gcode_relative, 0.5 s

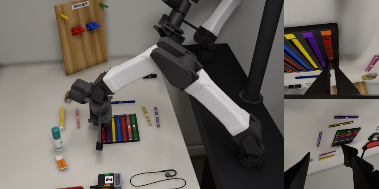R 238 -162 972, 49 43 -76, -17 90 40, 75. L 506 58 802, 3 -61 -79, 100 5 0, 8. Camera 416 927 1578, -5 -80 -59, -100 6 0

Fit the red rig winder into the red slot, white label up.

T2 G91 G1 X-11.8 Y-5.7 Z32.3 A-3.7 B-8.0 C1.1 S2.8
